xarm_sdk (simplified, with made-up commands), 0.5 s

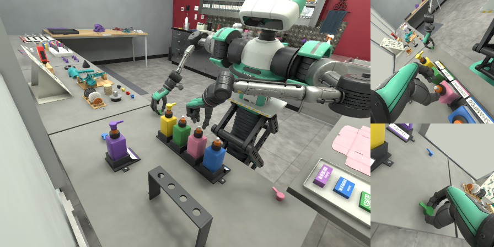R 322 -404 27, 3 0 -100, 98 -22 3, 23, tips 15 24 125, 24 61 126, 6 62 126, -10 40 66, -21 39 60. L 430 14 193, -5 -1 -100, 18 98 -2, 34, tips 15 -22 125, 23 -71 125, 7 -71 126, -10 -41 62, -21 -40 57. Base. Camera 901 392 561, -61 -59 -53, -73 68 8
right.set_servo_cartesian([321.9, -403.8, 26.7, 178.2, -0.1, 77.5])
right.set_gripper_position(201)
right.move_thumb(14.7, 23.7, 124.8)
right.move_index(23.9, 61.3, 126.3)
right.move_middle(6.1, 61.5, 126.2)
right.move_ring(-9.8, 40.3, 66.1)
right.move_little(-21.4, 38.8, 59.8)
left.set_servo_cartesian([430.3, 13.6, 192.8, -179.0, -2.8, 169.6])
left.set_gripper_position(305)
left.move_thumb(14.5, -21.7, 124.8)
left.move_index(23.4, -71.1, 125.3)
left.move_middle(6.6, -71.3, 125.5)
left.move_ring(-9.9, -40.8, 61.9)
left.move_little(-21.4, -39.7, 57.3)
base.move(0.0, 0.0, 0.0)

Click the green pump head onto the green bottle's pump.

right.set_servo_cartesian([321.7, -404.0, 26.3, 178.2, -0.1, 77.5])
right.set_gripper_position(54)
right.move_thumb(15.8, 36.3, 121.5)
right.move_index(22.9, 54.2, 123.7)
right.move_middle(6.1, 56.9, 123.1)
right.move_ring(-9.8, 40.3, 61.4)
right.move_little(-20.3, 39.9, 55.0)
left.set_servo_cartesian([430.1, 13.2, 196.7, -179.1, -2.8, 169.6])
left.set_gripper_position(307)
left.move_thumb(14.7, -21.3, 124.8)
left.move_index(23.5, -71.9, 125.3)
left.move_middle(6.5, -71.4, 125.5)
left.move_ring(-9.9, -41.0, 65.3)
left.move_little(-20.6, -39.3, 59.3)
base.move(-0.1, 0.0, 0.0)
